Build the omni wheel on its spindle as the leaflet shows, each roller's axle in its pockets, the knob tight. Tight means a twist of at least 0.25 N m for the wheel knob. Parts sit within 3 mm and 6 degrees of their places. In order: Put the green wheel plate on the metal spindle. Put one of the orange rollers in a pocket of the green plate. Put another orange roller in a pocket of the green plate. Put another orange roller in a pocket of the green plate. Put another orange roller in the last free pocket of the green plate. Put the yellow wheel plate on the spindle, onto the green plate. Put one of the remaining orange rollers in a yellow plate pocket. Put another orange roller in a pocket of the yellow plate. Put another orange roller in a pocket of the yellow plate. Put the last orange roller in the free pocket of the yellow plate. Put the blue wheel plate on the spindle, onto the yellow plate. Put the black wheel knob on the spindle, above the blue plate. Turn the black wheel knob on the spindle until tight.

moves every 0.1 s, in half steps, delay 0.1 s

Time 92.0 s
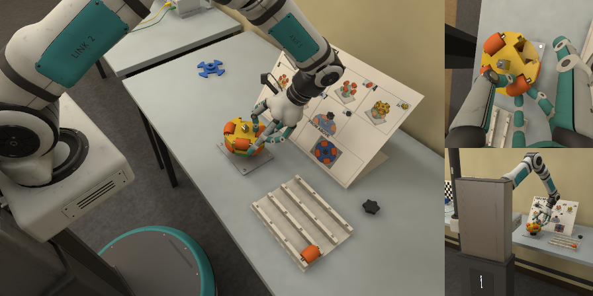C550 R524650385453588505586547482029t500478646i590471645m513519646r487519646l410471645e482526356

hold
R498498499t500505498m498496499r501497499
Rt500501500m500499500r500499500
Rt500499500m500501500r500501500
Rr499501500
Rt500499499m501501499
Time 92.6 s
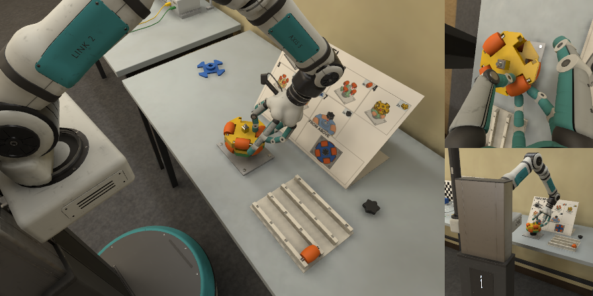C550 R524650385453588505586547482032t500476647i590471645m514520647r486520647l410471645e482526356

R501496498r499501500
R505486498t500497500m502502500r498502500
R513470495m502502500
R525454478496504494500i510497495l490497495
R532446457493510486500t500499500i516495491l484495490
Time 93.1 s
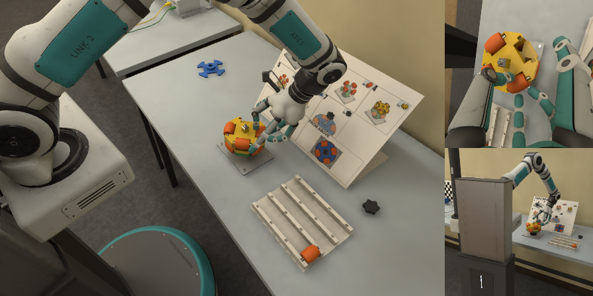C550 R525647385453588505587547482037t500473647i590471645m515521647r484522647l410471645e482525355

R531458424486518477500i515495490l485495489
R525480393481526468500i511496492
R518500379477530462500i509497493l493498495
R512512378475534456500i507498494l494498495
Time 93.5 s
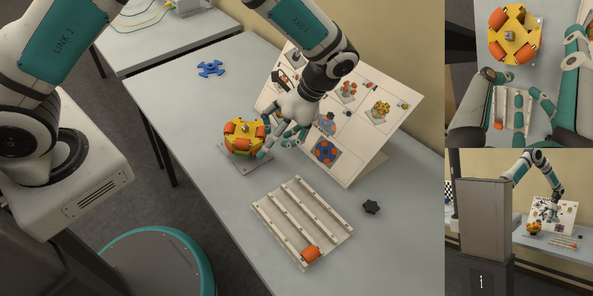C550 R533639370468595502589530467039t500472647i606466635m516522646r484522647l397467638e476515347

R506520381474536454500
R506524382473536453500l494498495
R504524397475532456500i503499497l495498495
R504524412479528463500
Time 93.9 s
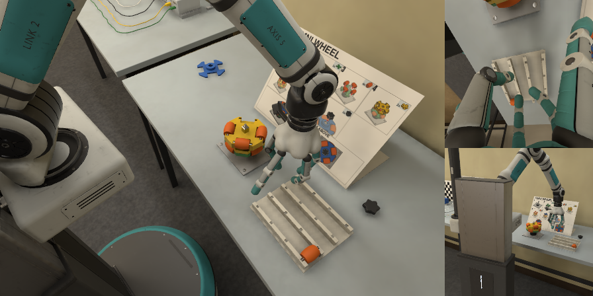C550 R536643344499599488581494442039t500472647i610464632m516522646r484522647l391465633e468507339

R504522421481526468500
R504524425484522471500
R504526430485520474500
R508532432486518477500
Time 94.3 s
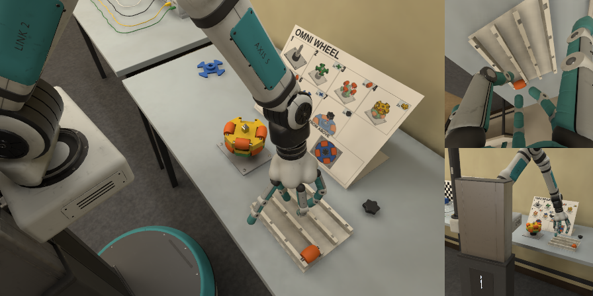C550 R538648326519595474564468430039t500472647i611464631m516522646r484522647l388464629e468506336

R513538431486516477500
R512538442488514482500
R510534463492508488500
R505522483497504492500
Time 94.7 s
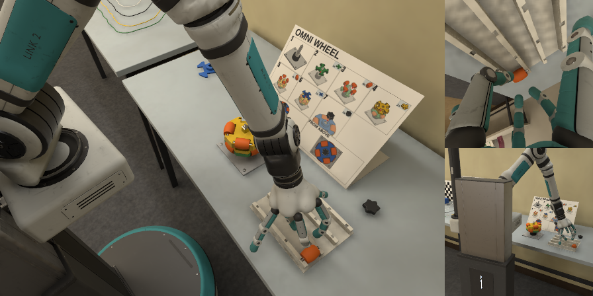C550 R541656311529588463549453427039t500472647i611464631m516522646r484522647l387463629e474511333

R502508495
R498500499498500499500
R498498499
hold
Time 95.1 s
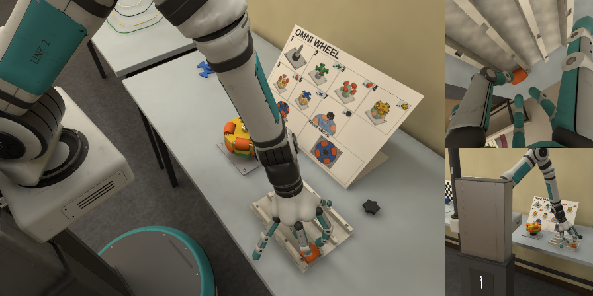C550 R542659309531587461547450427039t500472647i611464631m516522646r484522647l387463629e476513332

R502504496
R504516491500502500500
R508528486
R509534484
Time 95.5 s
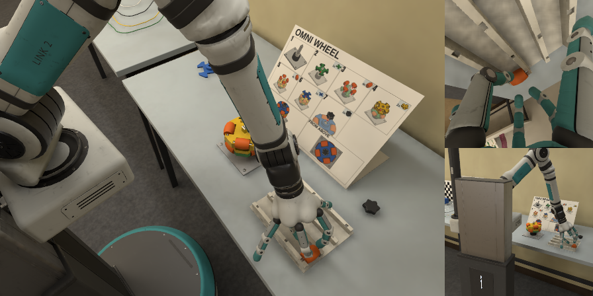C550 R542660308531586460546450427039t500472647i611464631m516522646r484522647l387463629e478515332

R510528487
R505520489
R503510493
R499502497
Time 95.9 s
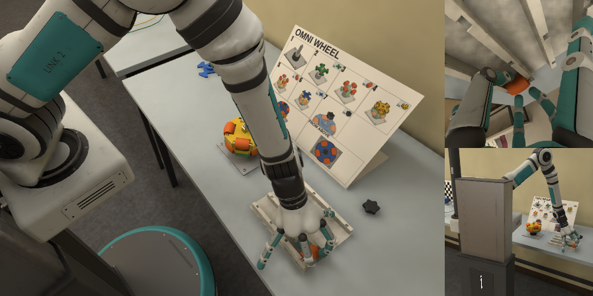C550 R544667306530587460546450427039t500472647i611464631m516522646r484522647l387463629e482520330

Rt500499500
hold
Ri501499498
Rt500503500m498497500r503496499
Rt500507500m496494500r503496499
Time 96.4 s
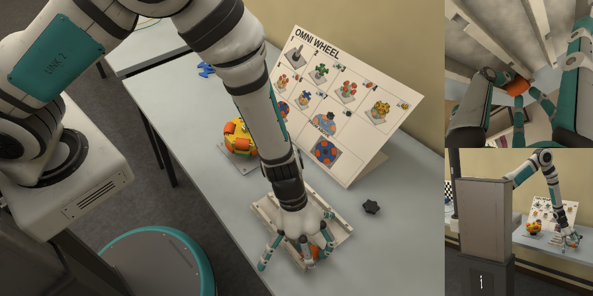C550 R545667305531587460546450427039t500473646i611464631m516522646r484522647l387463629e483521330

Rt500510500i503499497m494492500r503496500
Rt500502500m497496500r503497500
Rt500501499m499498499r501498499
Rt500505496i502500498m497496496r503495497l503501503
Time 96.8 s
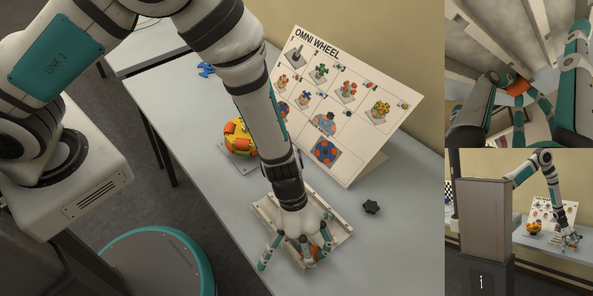C550 R545667305531586460546450427031t500477648i609464633m513519648r486520647l387463629e483521330

Rt500509495i498501502m496494495r504494496l505502505
Ri495502504l506502505
R498488499i494502504l506502505
R498474499i495502504l506502505
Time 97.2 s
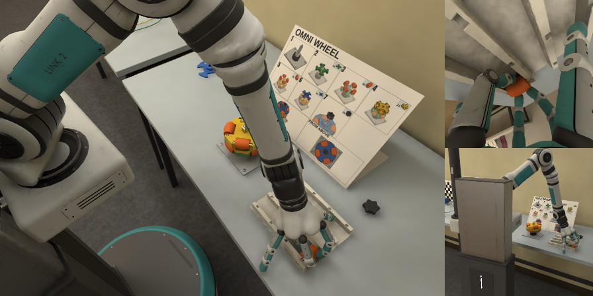C550 R545667305531587460546450427029t500477646i605466636m513518646r487519646l393465634e483521330

R495452511500504500500i494502504l506502505
R489432530500508500500i494502504l506502504
R481426559499514502500l506502504
R471432586497520501500i495501503l506502504
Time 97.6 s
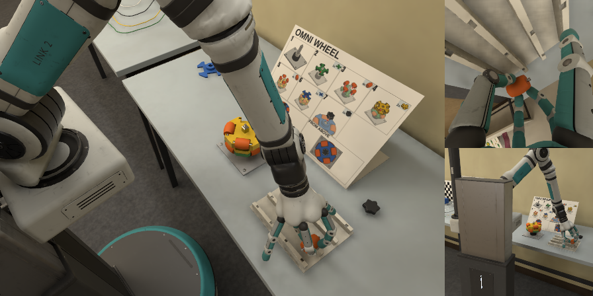C550 R543656310529586459543450425029t500477646i598468641m513518646r487519646l400468639e477514332

R467444606497522503500i495501502r503494497l506502504
R464454613498526504500
R463462615498528504500i497501502l502501501
R465466616498530504500i496502502
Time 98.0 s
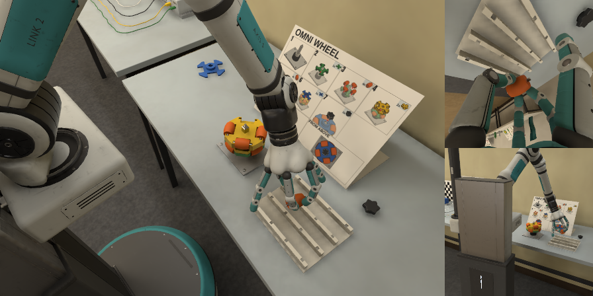C550 R536645332520586453530449419029t500477646i593470643m513518646r486518646l406470643e468507344

R465470616498530505500
R465470616498532505500i498501501m497494498l502500501
R465472616498532505500
R465472616498532504500
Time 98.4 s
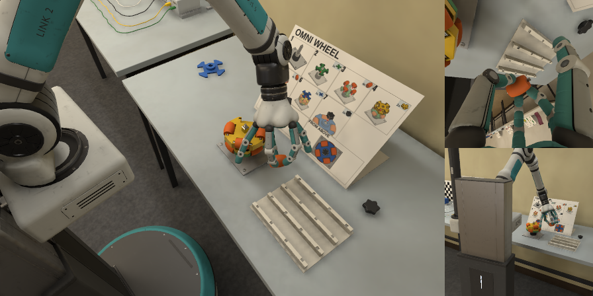C550 R528638357507586449513448416029t500477646i590471645m513518646r486518646l407470644e465508356

R464476617498530504500
R464480617498528505500
R465492616498526505500
R465504616498524504500
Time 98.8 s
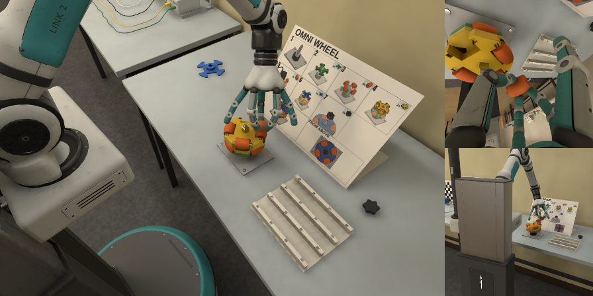C550 R520634382493585447497447415029t500477646i590471645m513518646r486518646l408470644e463512367

R469524596499520502500
R478542565499516502500
R489546535499510502500
R497536512500506500500
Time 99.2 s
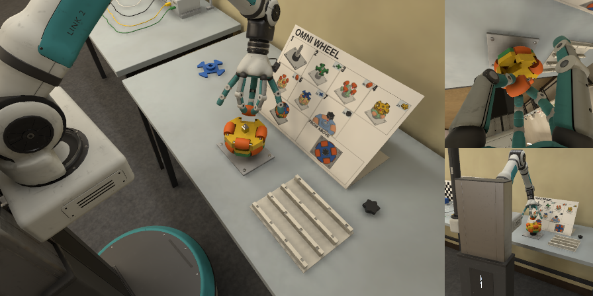C550 R514640400485584447487445417029t500477646i590471645m513518646r486518646l408470644e465522378

R500520500
hold
hold
R499498497
hold
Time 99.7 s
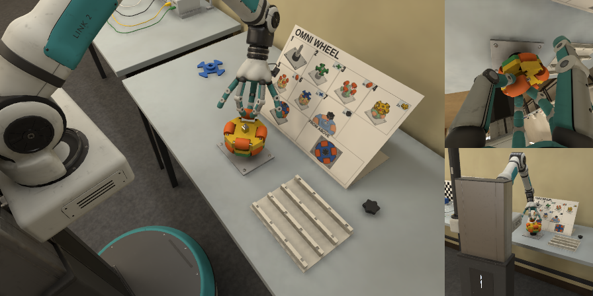C550 R514644401484584448486446417029t500477646i590471645m513518646r486518646l408470644e467526380

hold
hold
R500498496
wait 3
R501504498
R501508498
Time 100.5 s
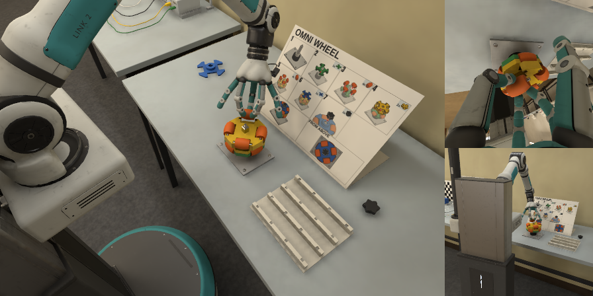C550 R514644401484584448486446417029t500477646i590471645m513518646r486518646l408470644e467526380

R501510498
R501506498
R499506497499500493500
R496506498499500488500i499500500m498493497
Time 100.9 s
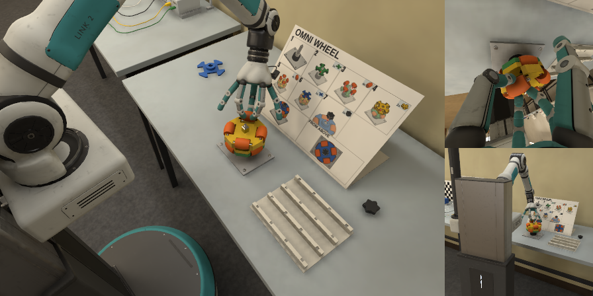C550 R514646401484584448485446417029t500477646i590471645m513518646r486518646l408470644e467527380

R496506498497500486500
R496506498497500488500
R496508498499500493500
R499510497
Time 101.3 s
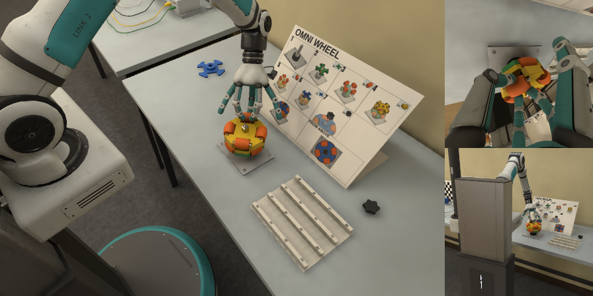C550 R514648401492584446480445419029t500477646i589471645m514518646r487519646l408470644e465526382

R500508496
R499504497
R499502497
hold
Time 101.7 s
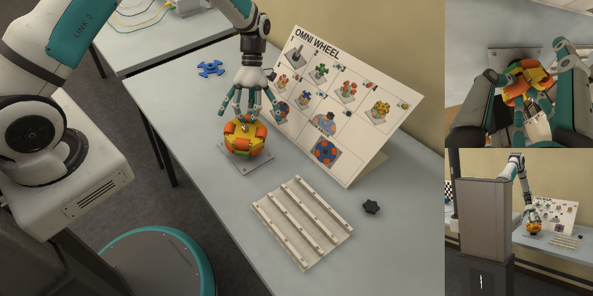C550 R513650401492584446480446419029t500477646i589471645m513518646r487519646l408470644e466527382

hold
Rt500504499m499497499r501497499
Rt500501500m499500500r500499500
Rt500499500m500501500r500501500
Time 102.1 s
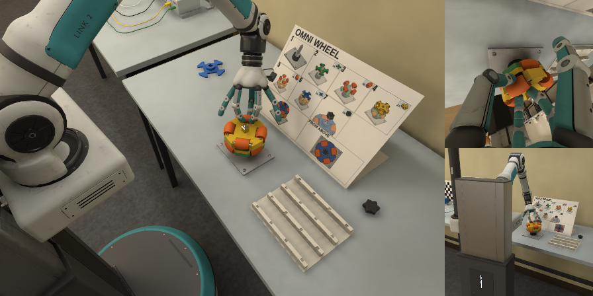C550 R514650401492584446480446418030t500477646i589471645m514518647r486519646l408470644e466527382

Rm501501500r499501500
Rt500499499
R500498500m501501500r499501500
R499486506t500495500i502499499m503504500r497504500l499500499
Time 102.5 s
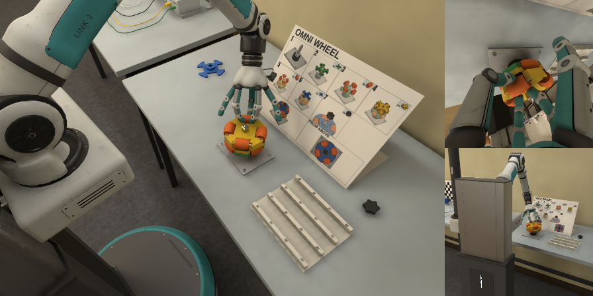C550 R514649401492584446480446418033t500475646i589471645m514520647r486520646l408470644e466527382

R502472516503498499500t500492500i512496493m505507500r495506500l489497493
R499456537513492495500i513496492l484495490
R493450556528482490500t500496500i513496492l485495490
R478456580543468486500i511497492l489496491
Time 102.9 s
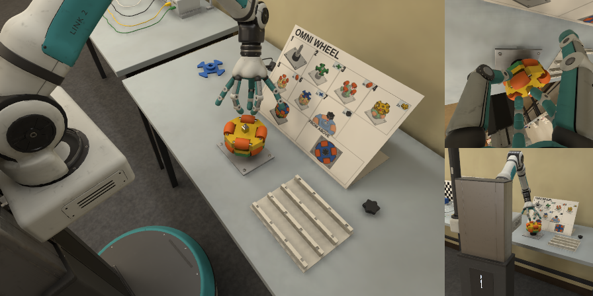C550 R514643407497587451482452414047t500468646i599468639m519526647r481525646l396466637e463524382

R468472597555458485500i509497494
R462488606557452485500i507497494l496499496
R460500607552452486500i505498496
R459510609544452489500
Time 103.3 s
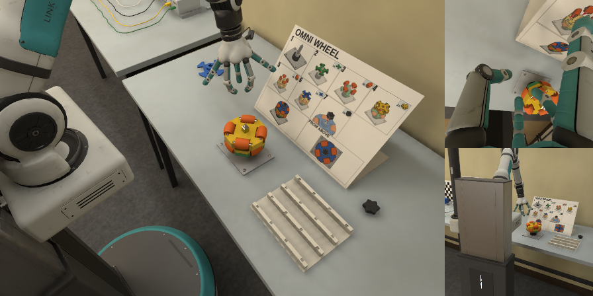C550 R507639429516598489509487401050t500467646i610464631m519527647r481526646l391464633e451510377

R456514610534452491500i504499497
R457518608525452493500i502500498
R457520608515454496500i501500499
R458520611503456499500
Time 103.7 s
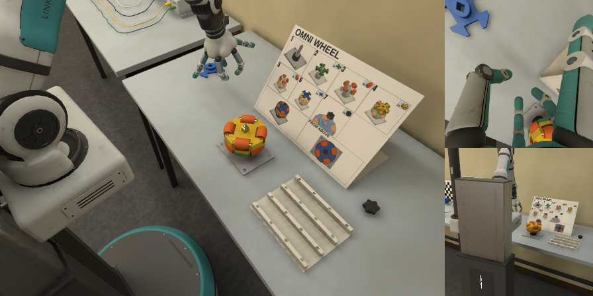C550 R498642454521596517542507410050t500467646i612464630m519527647r481526646l391465633e446510380

R458520611495458502500i502499497
R458522611489460506500
R460524607483464508500i503499497
R465526594483470510500
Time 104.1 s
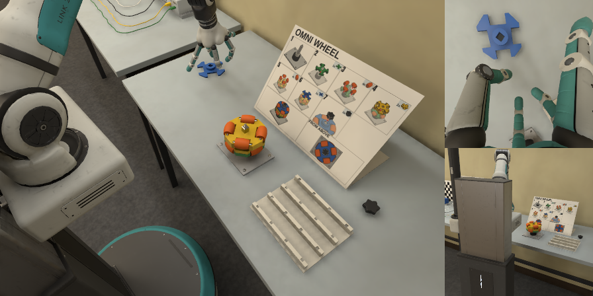C550 R489647478513598516567503426050t500467646i610464632m519527647r481526646l391465632e445521393

R470526579483476510500
R476528566484480511500
R478534560487482510500
R485536544492486508500
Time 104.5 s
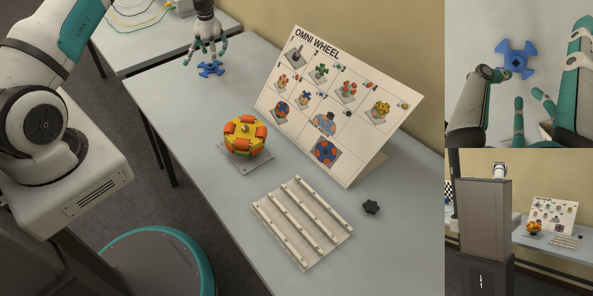C550 R482653495504600504579499439050t500467646i612464630m519527647r481526646l391465632e445543406

R490534524495492507500
R497522507497496503500
hold
hold
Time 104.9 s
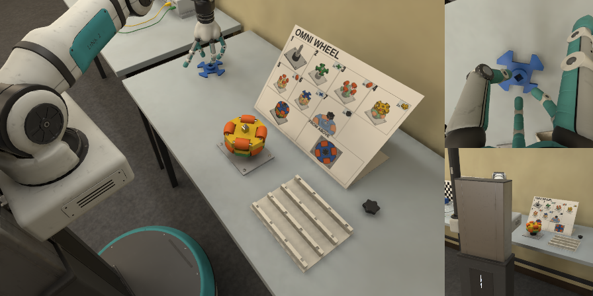C550 R480660500500600499583499444050t500467646i612464630m519527647r481526646l391465632e445560411

R499496497
hold
R501504498
R501516498
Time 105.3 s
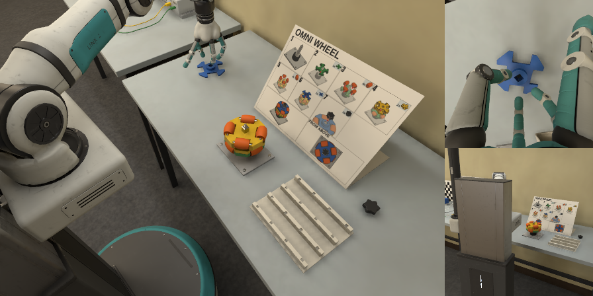C550 R480660500500600500583499444050t500467646i612464630m519527647r481526646l391465632e445560411

R502528496
R500536496502502501500
R500534496
R499524497
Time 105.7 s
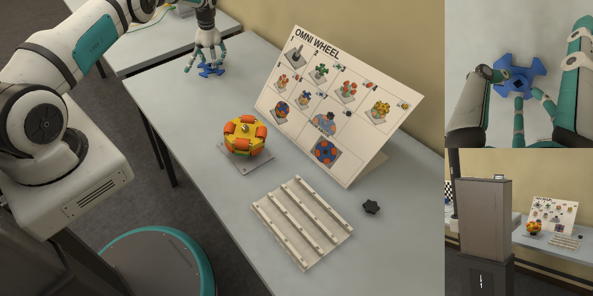C550 R481667500500600500582500443050t500467646i612464630m519527647r481526646l391465632e446564412

R499512497
hold
R500500496
hold
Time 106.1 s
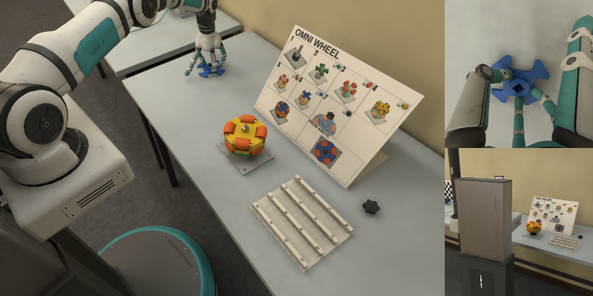C550 R481670500500600500582500443050t500467646i612464630m519527647r481526646l391465632e446567412

hold
Rt500502501i501500499m498497500r502498501
Rt500506501m496494500r504495501
Rt500509500m494491500r506493500
Rt500506500i502499498m500500499r504495500
Rt500501499r504495499
